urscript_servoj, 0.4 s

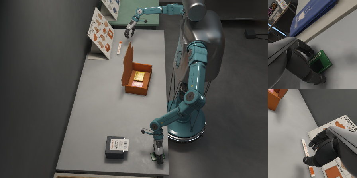R joints 34 59 -31 77 100 -53 -55, 516 -385 124, 12 13 -98, 68 71 18, 32, tips 15 24 125, 21 71 125, 4 71 125. L joints 21 80 -59 77 46 -62 125, 270 690 14, -1 1 -100, 26 -97 -1, 73, tips 15 -2 124, 21 -90 126, 4 -90 125. Torso joints 367. Base. Camera 350 1404 1485, 5 -65 -76, -100 -6 -2
servoj([0.5894, 1.0223, -0.5440, 1.3518, 1.7503, -0.9310, -0.9662]) # right
rq_move(169) # right
set_thumb([0.015, 0.024, 0.125]) # right
set_index([0.021, 0.071, 0.125]) # right
set_middle([0.004, 0.071, 0.125]) # right
servoj([0.3657, 1.3982, -1.0224, 1.3482, 0.7999, -1.0876, 2.1847]) # left
rq_move(61) # left
set_thumb([0.015, -0.002, 0.124]) # left
set_index([0.021, -0.090, 0.126]) # left
set_middle([0.004, -0.090, 0.125]) # left
set_torso([0.367])
set_base([0.000, 0.000, 0.0000])

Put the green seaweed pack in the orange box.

servoj([0.5901, 1.0227, -0.5447, 1.3539, 1.7486, -0.9306, -0.9635]) # right
set_thumb([0.015, 0.024, 0.124]) # right
servoj([0.3666, 1.3928, -1.0235, 1.3454, 0.7934, -1.0918, 2.1870]) # left
rq_move(96) # left
set_thumb([0.015, -0.008, 0.124]) # left
set_index([0.021, -0.082, 0.125]) # left
set_middle([0.004, -0.082, 0.125]) # left
